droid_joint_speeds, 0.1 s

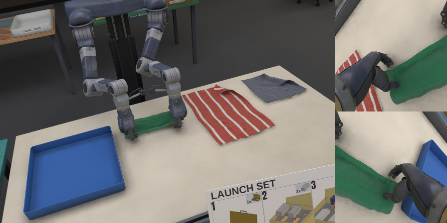R joints 6 44 -29 69 14 -93 24, 569 -113 32, -34 2 -94, 94 -4 -34, 56, tips 15 11 124, 25 81 126, 6 83 125, -10 41 64, -21 39 58. L joints -36 52 49 65 -34 -85 -11, 581 103 31, -34 1 -94, -94 5 34, 55, tips 15 -11 124, 24 -81 125, 6 -81 125, -10 -41 62, -21 -39 58. Torso joints 540. Base. Camera 1630 -188 916, -77 19 -60, 31 94 -10

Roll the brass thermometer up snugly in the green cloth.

[-0.01, 0.04, 0.00, -0.10, -0.05, 0.20, -0.01, 0.39, 0.000, 0.000, 0.000, 0.000, 0.000, 0.000, 0.000, 0.000, 0.000, 0.000, 0.000, 0.000, 0.000, 0.000, 0.000, 0.04, 0.01, -0.02, -0.08, 0.04, 0.19, 0.02, 0.40, 0.000, 0.000, 0.000, 0.000, 0.000, 0.000, 0.000, 0.000, 0.000, 0.000, 0.000, 0.012, 0.000, 0.000, 0.000, 0.000, 0.000, 0.000, 0.00]
